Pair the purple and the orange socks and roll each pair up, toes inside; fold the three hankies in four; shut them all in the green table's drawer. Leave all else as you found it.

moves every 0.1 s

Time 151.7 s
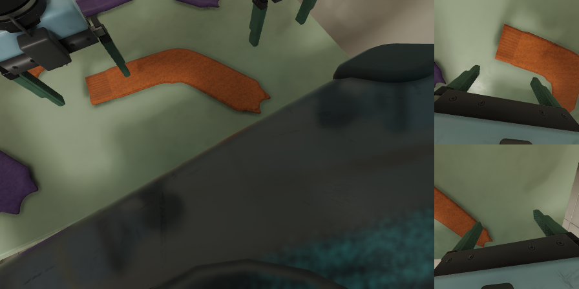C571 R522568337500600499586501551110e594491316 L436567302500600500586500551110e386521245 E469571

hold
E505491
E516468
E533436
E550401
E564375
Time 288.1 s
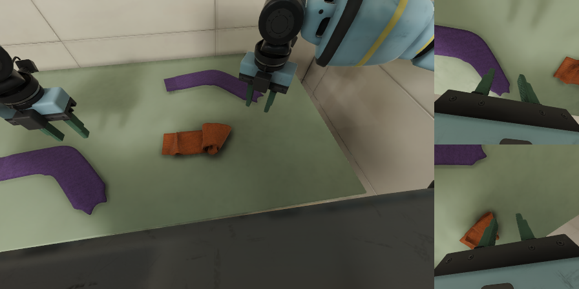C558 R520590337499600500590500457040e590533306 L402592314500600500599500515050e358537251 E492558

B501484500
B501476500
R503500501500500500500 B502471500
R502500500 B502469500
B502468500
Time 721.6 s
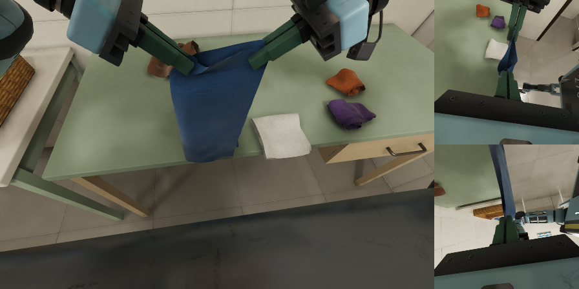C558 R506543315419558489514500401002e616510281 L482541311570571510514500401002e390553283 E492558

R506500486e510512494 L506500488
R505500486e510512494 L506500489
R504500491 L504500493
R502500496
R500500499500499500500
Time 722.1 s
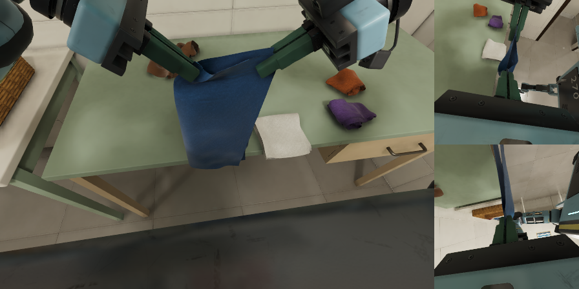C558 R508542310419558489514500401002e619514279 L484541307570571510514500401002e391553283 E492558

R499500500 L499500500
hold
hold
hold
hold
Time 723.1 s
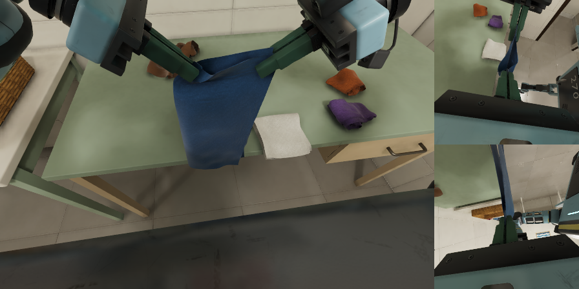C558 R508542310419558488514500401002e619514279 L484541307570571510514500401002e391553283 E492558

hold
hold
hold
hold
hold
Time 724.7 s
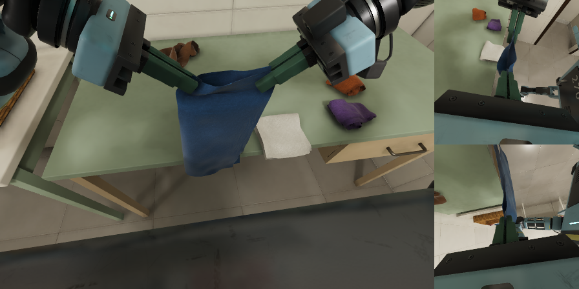C558 R509549309424564490514500401002e619516280 L483545305574567510514500401002e387559280 E492558

R501518501 L499518501
R501518501 L499519501
R501515501 L498516501
R500511502 L498511502
R500505507 L498505507
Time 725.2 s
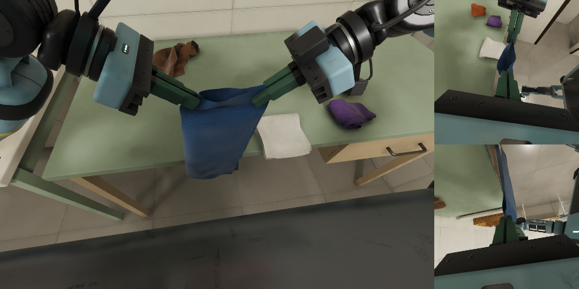C558 R509558310424564489514500401002e619519281 L483554306574566510514500401002e386565277 E492558

R499501512 L497501512
R498498519 L496499519
R498497525 L496498525
R497497528 L496498528
R497498528e487496512 L495498528
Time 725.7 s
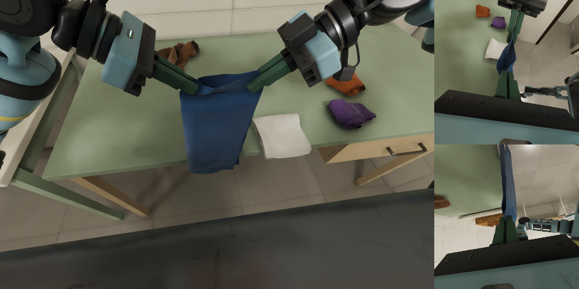C558 R508558319424564489514500401002e615519286 L482554315574566510514500401002e388564279 E492558

R497500527 L495500526
R497503526 L495503525
R497506525 L496506525
R497508525 L496508525
R498509524 L496510523
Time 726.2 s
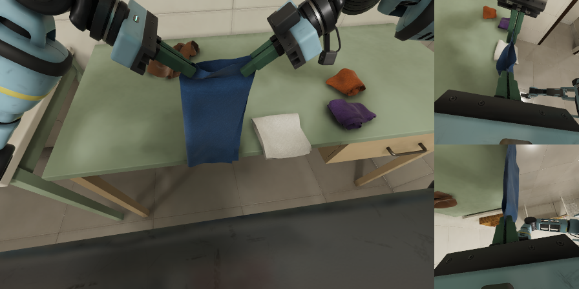C558 R506560333424564489514500401002e608520292 L480556329574566510514499401002e392563281 E492558

R498510523 L496511523
R497510522 L496511522
R497511521 L496511520
R498511519 L496512519e504498503
R498512518 L497513518
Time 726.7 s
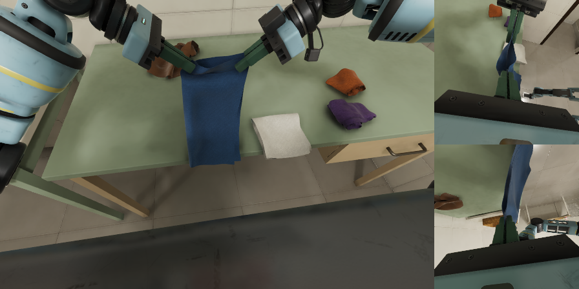C558 R504565344424564489514500401002e602524298 L478561340574566510514499401002e395563283 E492558

R498513518e489503507 L497513518
R498514517e489503508 L497514517
R498514517e489506507 L497514517
R498515516e489509507 L497515516
R499514517501500500500e489509507 L498515516501500501500
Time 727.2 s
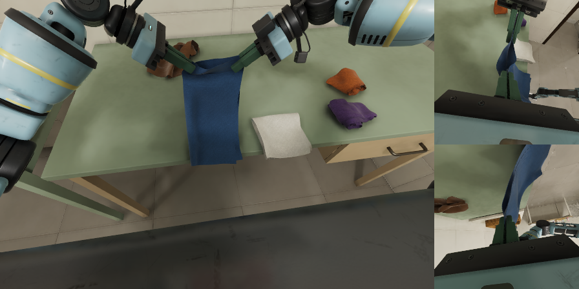C558 R503573353424564489514500401002e596527302 L477569349574566510514499401002e399564284 E492558

R498514517502500500500e489511507 L497515516502500501500
R498516516e488510507 L497517516
R498517516502501500500e490511506 L497518516502499500500
R499516516503501500500 L498516515
R498518515 L498518514502500501500
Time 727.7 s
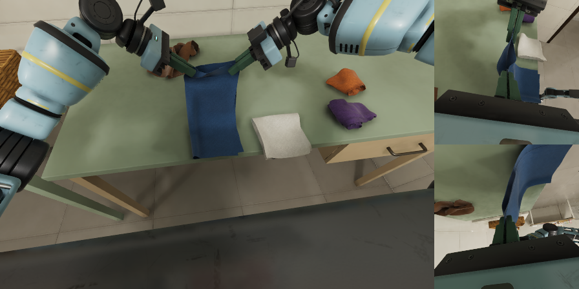C558 R502582362424564491514503401002e590533306 L476578358574566512514502401002e403566285 E492558

R498516516502500500500 L498516515502500501500
R498517514502500500500 L497517514
R499511508 L498511508501499500500
hold
L500500500
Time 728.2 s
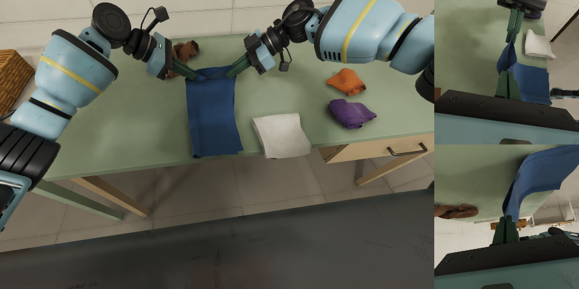C558 R501588367423564493514505401002e585538308 L475584363574566514514505401002e406567286 E492558

R501499500
hold
hold
hold
R501500493502500500500 L500499492502500501500
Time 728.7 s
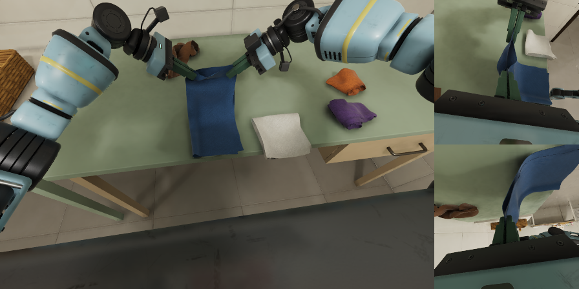C558 R501588367423564493514505401002e585538308 L475584363574566514514505401002e406567286 E492558

R502500487503500500500 L501500484503500501500
R503499483504500500500 L501500481504500501500
R503500483504499500500 L501500482504500501500
R503500484504499500500 L501501482504500501500
R503501486504500500500 L501501483504500501500
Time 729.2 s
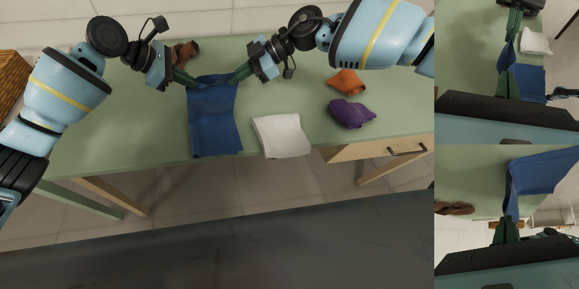C558 R502588359423564497514512402002e594536304 L476584354572566519514512402002e399572281 E492558

R503501486506500500500 L501501484506500502500e486504490
R503502487509500499500 L501502486508500503500
R503503488510501499500 L501504486508500503500
R503505488510501498500 L500507487509500503500
R503506489510501498500 L500507488509500502500
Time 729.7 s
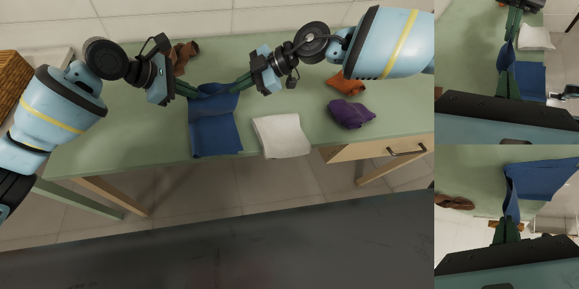C558 R503590352424565508513528405002e601534300 L477587346570566529513528405002e392576275 E492558

R502507489510501498500e509489493 L500508487509500502500
R503507489510501498500e507487494 L500509487509499503500
R503507488510501498500 L501509487510499503500
R503508488510501498500 L501510487510499503500
R503507489510502498500 L500508488509499503500
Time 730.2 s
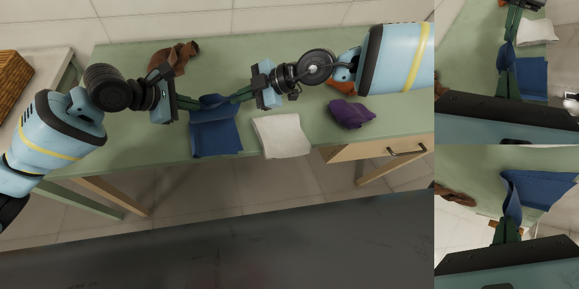C558 R504594346426564522513545411002e605528297 L478591339567562541513545411002e387581269 E492558

R502507491508502498500e492474500 L499507490507500503500
R501505494505501499500e491478501 L499506493505500502500
R502504494503500499500e491482501 L500505496504499501500
R502504492503500499500e498493500 L500505496504499501500
R502505493503500499500e506508498 L499504496503500502500
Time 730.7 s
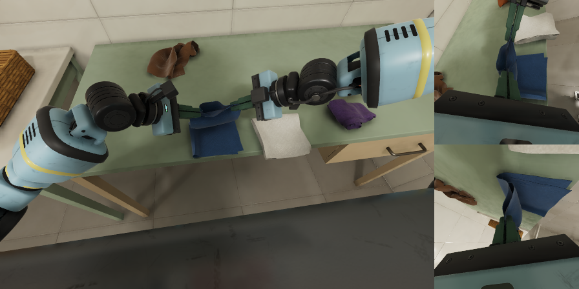C558 R505596342428563528512552415002e602518297 L479594335565560547512553416002e385584264 E492558

R501505494504501499500e514520496 L499505495504500502500
R501507493507502499500e521540492 L500508492507499502500e498503495
R502509491510502498500 L501511488509499502500e496512486
R504509490512503498500 L502511487510499502500e498515483
R504509489512503498500 L501511488510499502500
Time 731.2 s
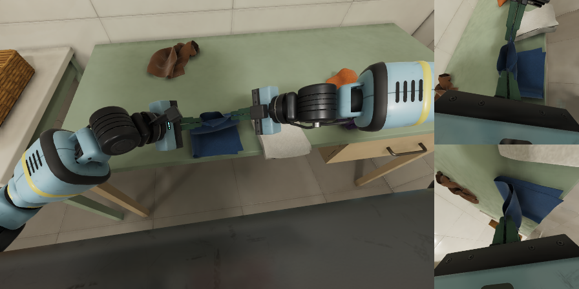C558 R505600337430561538512562423002e611537293 L479598330563556554511563423002e384589259 E492558

R503509490511503499500 L500511489509499503500
R502509491510503499500 L500511489509499503500
R502509491509503499500e507530489 L501510489508499502500
R502509491508503499500e506534487 L501510490508499502500
R502508493507502500500e505539483 L500509492506499502500
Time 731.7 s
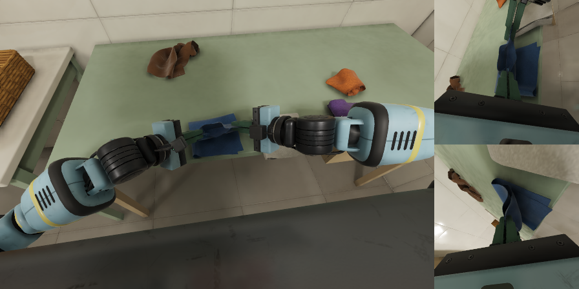C558 R506605331434553552509575435002e615554287 L480604324560548564509576435002e383595250 E492558

R501506495506502500500e504543479 L500508494505499502500
R502505496506502499500e502546475 L500506495505499501500
R502505496506502499500e499548472 L500506495505499501500
R502506496506502500500e496550468 L499507495504499502500
R502506496506502500500e492550464 L499506495504499502500
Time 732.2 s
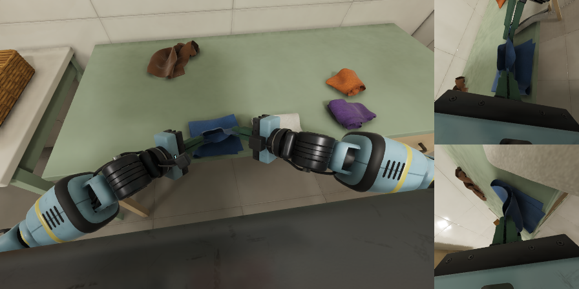C558 R506608329435548559508581442002e615578274 L480607321559543568507581442002e384599245 E492558

R502506496506502499500e487551460 L499507494505499501500
R503507495506503499500e480553452 L500508494506499501500
R504508494506504500500e474552446 L500509493506499501500
R505509493507504500500e467549440 L499510492506499501500
R505510493507504499500e464542441 L499511492506499501500
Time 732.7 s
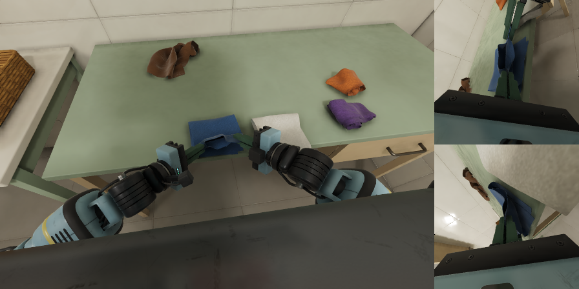C558 R507611325437543564507586450002e604605248 L481611318558537573507587451002e385603237 E492558

R504507496505503499500e474525460 L499508495
L498504499501499501500
hold
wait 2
R500499500
R500500500500500500500 L500500500500500500500
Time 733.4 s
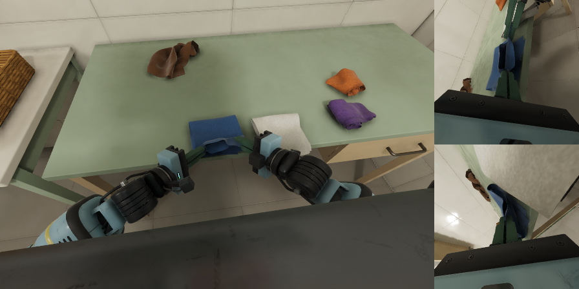C558 R508613324438541567507588453002e597611238 L481613316558535574506588454002e386605234 E492558

hold
hold
hold
R500500500 L500500500500500500500
hold
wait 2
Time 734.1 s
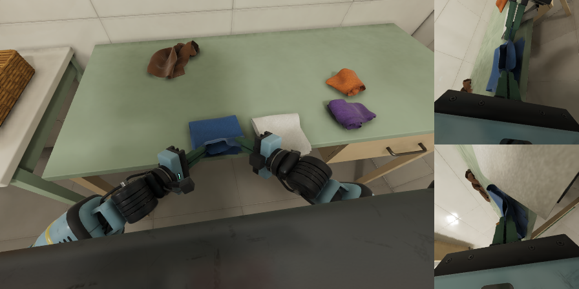C558 R508614323438541567507588453002e598611238 L482612316559534574507589454002e386605234 E492558

R499499500500500500510 L499501501500500500510
L499500501500500500509
hold
L500500500
R499500500500500500512 L500500500500499500511
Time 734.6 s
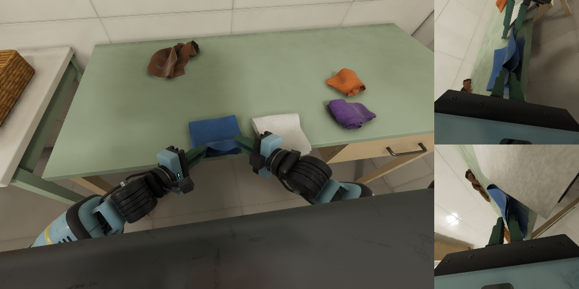C558 R508614323438541567507588453012e598611238 L481612316559534574506589454011e386605234 E492558

hold
hold
hold
R500499500
R501498499e498501497 L498500500499500501500
R502497499e496503493 L496500499
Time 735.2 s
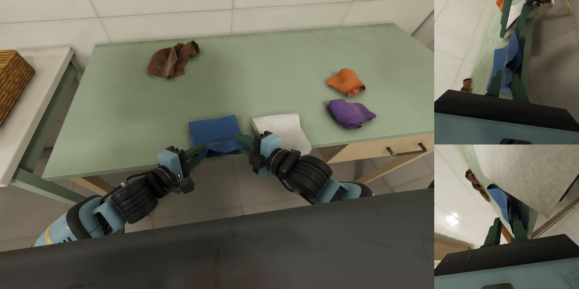C558 R508613324438541567507588453024e597611238 L481612316558534574507589454022e386605234 E492558

R504496496e497503490 L495499497500499501500
R507495494500501500500e501501489 L494497494
R509494491e502501486 L494495492
R510492489e501501482 L492494490
R511491487e504498482 L491493488
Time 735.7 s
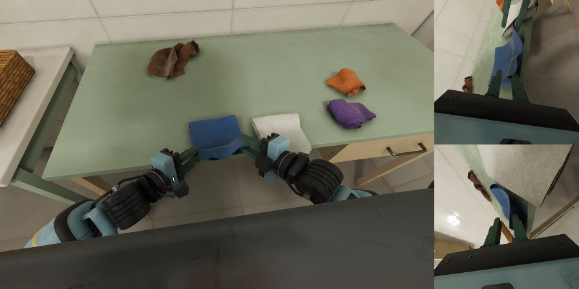C558 R511610320439541568507588453024e597612231 L478611313557535574506588454022e383604231 E492558

R512490486e506497482 L490492488
R509494490e504498487 L494495492
R504497496e501500494 L498498497
R501499501501500500500
hold
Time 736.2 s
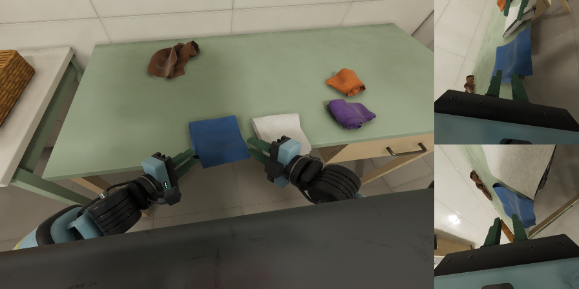C558 R515607316438540568507588454024e598611226 L475608309557535574506588454022e379602228 E492558

L500500500
hold
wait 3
R500503493502500501508e497501485 L502503494504498501511
R501506486505499501514e494501470 L505506489507495503519
R501507484506499501500e492499465 L506507486509494503500
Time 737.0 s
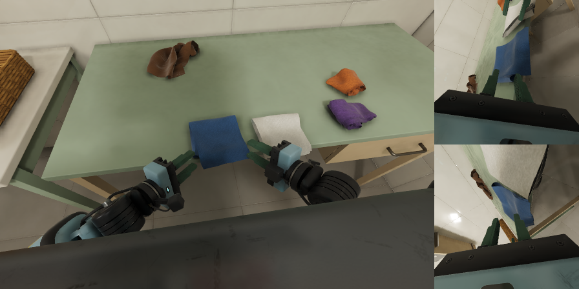C558 R515609313438538568507590457038e597611220 L476610307554532578506591458040e383605223 E492558

R501508487506499502507e493497469 L505507488509494503510
R500509491506499502500e496497476 L505508492509494504500
R499510494506499501506e499497483 L505510495509494504510
R499511497505499501500e498498488 L505511497509494503500
R499514499504499501507e497499492 L504513498508494502511
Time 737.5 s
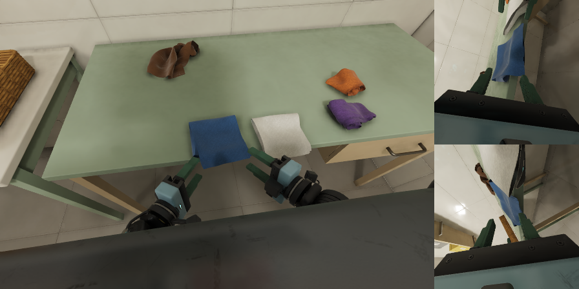C558 R515613308435529570505594466051e595610208 L479614303544523587503596473060e394613209 E492558

R499516500504498501500e498499494 L504515499508493502500
R498515500504498501506e500499497 L504514500509493502510
R498512500504499501500e502499500 L505512500508494502500
R498509500503499501500e503499502 L505508501507494502500
R497506502502499501500e498502502 L505504503505495502500
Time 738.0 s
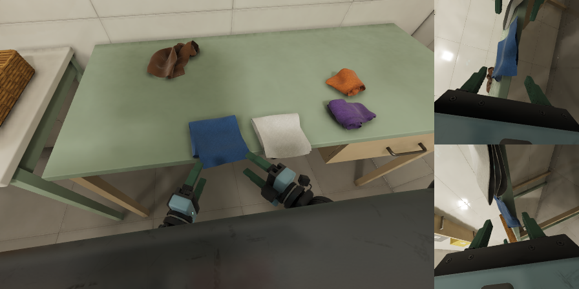C558 R514621308432522570504596473064e595609207 L481621303532509594502599490081e412618194 E492558

R495502504 L506501505
R493501508 L506500509500499500500
R491500511 L506499512500498500500
R490501512 L506500514
R490501512 L506500515500499500500
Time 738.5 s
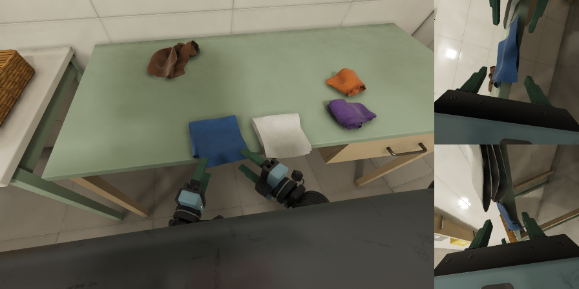C558 R510621312432521570503597474064e590613210 L484621307529508596501600492081e419620197 E492558

R494500509 L504500510
R498500503
hold
hold
R499499503 L500500502
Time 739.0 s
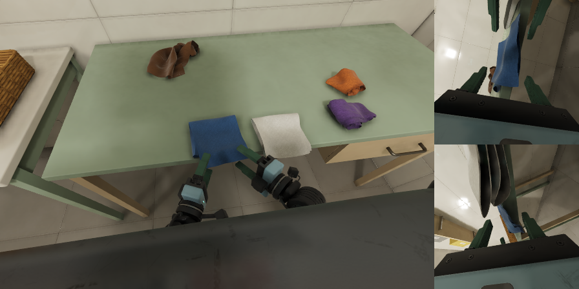C558 R508621314432521570503597474064e588614212 L486621310528508596501600492081e420620200 E492558

R499499505 L500500504500499500500
R499499504 L499500504
R499498502500500499493 L499500503500499500489
R499497501 L500499501
R500497500500500500487 L500498500500500500479
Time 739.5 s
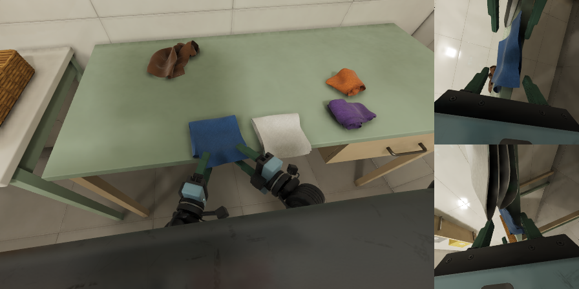C558 R508620316432522570504597474057e587615214 L485621312527508596502600492070e421621200 E492558

R501497499 L500496500
R500497499500500500489 L500495500500500500485
R500496499 L500496499
R500496498500500500489 L500497498500500500484
R500497498 L500497497
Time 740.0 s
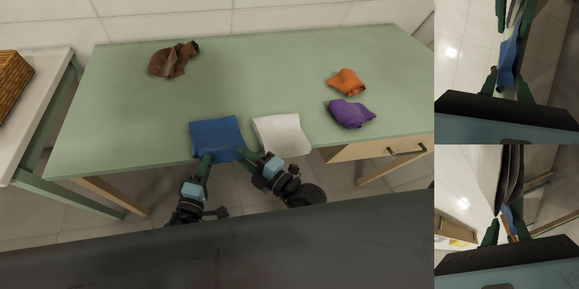C558 R508619315432522570504596474028e586615213 L485619311527508596502600492030e420621201 E492558

R500496498500500500490 L500497497500500500489
R500497499 L500498498
R500497499500500500491 L500498498500500500490
L500498498
R500498499 L500498498500500500497
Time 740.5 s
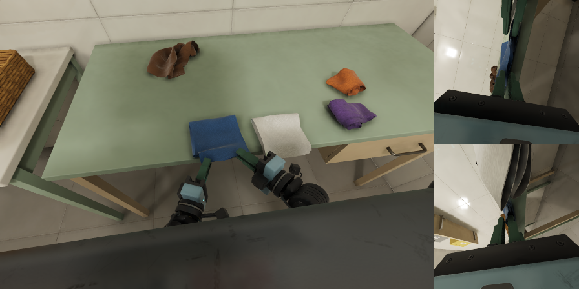C558 R508617315432522570504597474008e586615212 L486618310527508596502600491009e420620200 E492558

hold
L500500500500500500507
L500500500500500500505
R500500500500500500503
R500500500500500500492 L500500500500500500495
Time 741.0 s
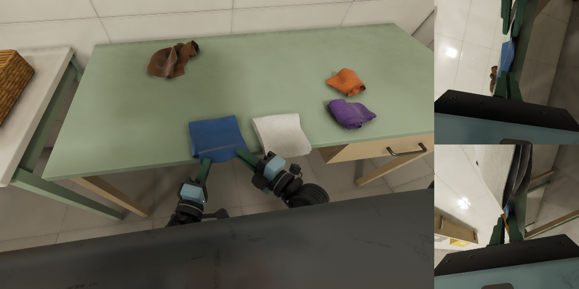C558 R508617315432522570504597474011e586615212 L485617310527508596502600491005e420620200 E492558

hold
hold
hold
hold
hold
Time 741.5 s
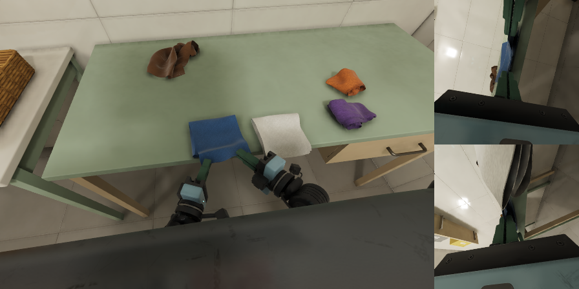C558 R508617315432522570504597474002e586615212 L485617310527508596502600491002e420620200 E492558

R499494502497501499500 L498493504494501499500
R499488504494502499500 L497486508487502498500
R498485506493503498500 L497483509484503498500
R497485507492502498500 L498485509484503497500
R498484508492502499500 L498485509484503497500
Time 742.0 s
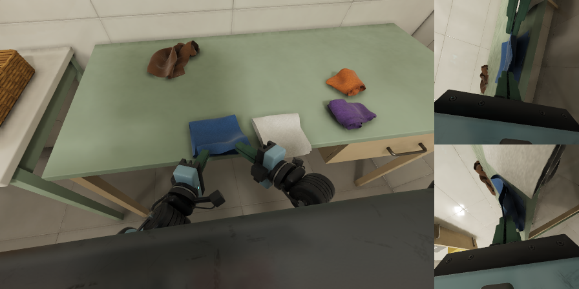C558 R507611317435530570505593465002e576618214 L484611313530526592504596471002e413620214 E492558

R497485508492502499500 L497485510484503497500
R496486510490501498500 L496485511485502498500
R495485511488500498500 L496484512486501498500
R495485513487500498500 L495484514487500498500
R494485514486500498500 L495484515487500498500
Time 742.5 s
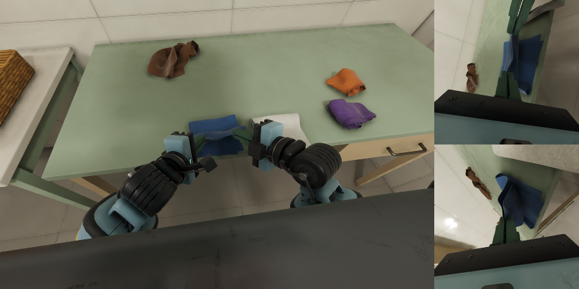C558 R505603323438545564507585447002e566622231 L482602320534548581507584447002e413617234 E492558

R494485516486500498500 L495486516486500498500
R493485517486500498500 L494486516486500498500
R493487517486499498500 L494486517487500498500
R493487517487499498500e491485548 L494488517487500498500
R493487519487499498500e502481550 L494488519486500498500
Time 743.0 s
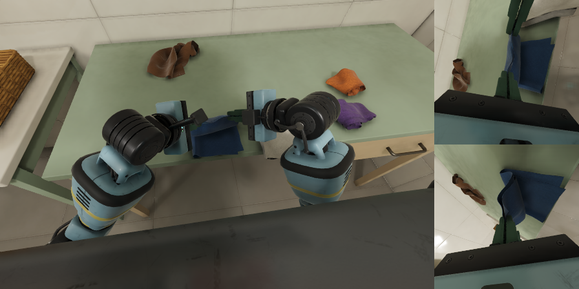C558 R501594333440563549511567426002e558617258 L478595330537567565510567426002e417611252 E492558

R493488521486500498500e510476552 L494488522486500498500
R493490523485500498500e508473549 L494489524486500498500
R494490523486500499500 L494490523486500498500
R494492517487500499500 L494493517486500498500
R495495510488500499500 L495496510488500499500
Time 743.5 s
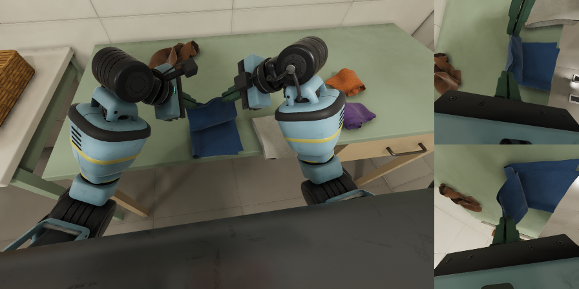C558 R498590343442576531512545412002e558604281 L475590340539580545512544411002e422600268 E492558

R498500502497500499500 L497499502498500500500
R500504494507500501500 L500504494507500501500
R502509486512500502500 L501509486512499502500
R503512482513500502500 L502512482513499502500
R503514481513500502500e513522464 L503514480512500502500
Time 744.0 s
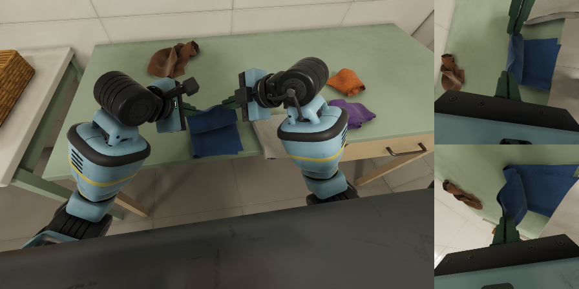C558 R498593339441571539511555418002e562609275 L475593336537574555512555418002e419604262 E492558

R502514480512500502500e512520462 L503515480512500502500
R503514482512500501500e513517462 L502514482512500501500
R503515484513500501500 L502515484513500501500
R502516485513500502500 L502516485513500502500
R502516486512500502500 L502516486512500502500
